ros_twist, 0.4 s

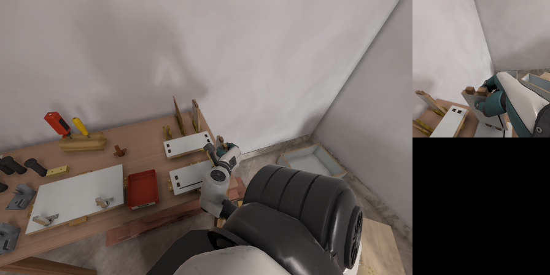R 281 -437 174, 73 -42 -54, -45 -89 8, 7, tips 15 35 124, 21 58 125, 4 57 125, -13 55 122, -27 54 110. Base. Head -49 48. Camera 43 -64 723, 44 -50 -74, -75 -66 0

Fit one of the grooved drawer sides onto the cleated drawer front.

twist: {linear: {x: 0.005, y: 0.000, z: -0.001}, angular: {x: 0.00, y: 0.00, z: 0.00}}
gripper: {position: 0.000}
thumb: {thumb_x: 0.000, thumb_y: 0.000, thumb_z: 0.000}
index: {index_x: 0.000, index_y: 0.000, index_z: 0.000}
middle: {middle_x: 0.000, middle_y: 0.000, middle_z: 0.000}
ring: {ring_x: 0.000, ring_y: 0.000, ring_z: 0.000}
little: {little_x: 0.000, little_y: 0.000, little_z: 0.000}
cmd_vel: {linear: {x: 0.000, y: 0.000}, angular: {z: 0.000}}
head: {pan: 0.00, tilt: 0.00}
